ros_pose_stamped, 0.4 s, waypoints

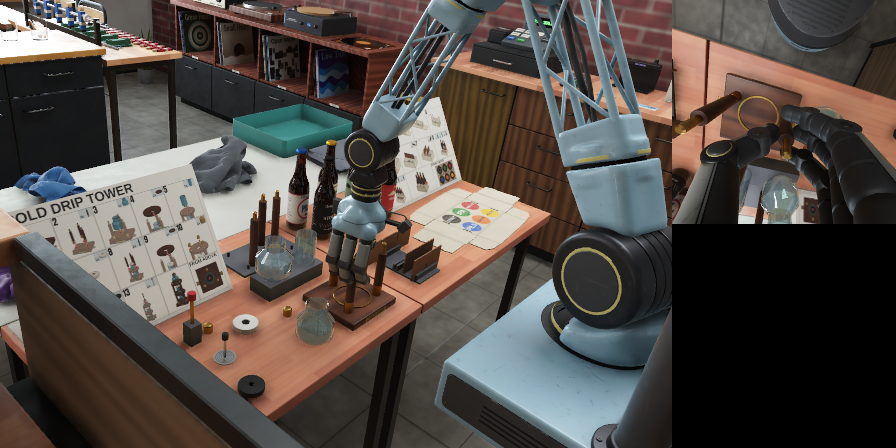R 548 -33 122, 1 1 -100, -28 96 0, 14, tips 0 -17 174, 30 5 174, 0 20 178, -30 6 173. Base. Camera -96 791 772, 58 -67 -46, -72 -69 10
pose: {position: {x: 0.5483, y: -0.0328, z: 0.1221}, orientation: {x: -0.143, y: 0.990, z: 0.002, w: 0.004}}
gripper: {position: 0.0140}
thumb: {thumb_x: 0.0000, thumb_y: -0.0171, thumb_z: 0.1742}
index: {index_x: 0.0303, index_y: 0.0048, index_z: 0.1735}
middle: {middle_x: 0.0000, middle_y: 0.0203, middle_z: 0.1775}
ring: {ring_x: -0.0303, ring_y: 0.0057, ring_z: 0.1732}
base: {forward: 0.0000, left: 0.0000, turn_left: 0.000}

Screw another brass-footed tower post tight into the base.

pose: {position: {x: 0.5476, y: -0.0312, z: 0.1234}, orientation: {x: 0.297, y: 0.955, z: 0.002, w: 0.004}}
gripper: {position: 0.0009}
thumb: {thumb_x: 0.0000, thumb_y: -0.0062, thumb_z: 0.1695}
index: {index_x: 0.0303, index_y: 0.0083, index_z: 0.1750}
middle: {middle_x: 0.0000, middle_y: 0.0075, middle_z: 0.1737}
ring: {ring_x: -0.0303, ring_y: 0.0092, ring_z: 0.1749}
base: {forward: -0.0010, left: 0.0000, turn_left: 0.000}
